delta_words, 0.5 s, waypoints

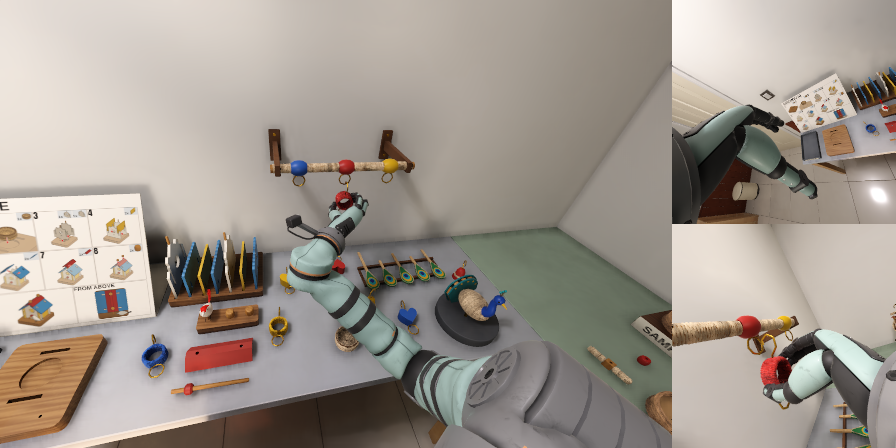R 44 316 532, -10 9 99, 91 -41 12, 34, tips 12 15 104, 18 62 105, 3 62 105. L -375 -34 34, 0 100 0, 66 0 -75, 81, tips 13 10 103, 18 -89 104, 3 -89 105. Base. Head -41 31. Camera 600, 4 58 81, 100 -7 0

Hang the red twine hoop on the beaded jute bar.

R left 3 down 9 away 18 tipnear 8 cw 1 tipright 1 close 15t500503500i500497500m500497500 L right 0 E501500
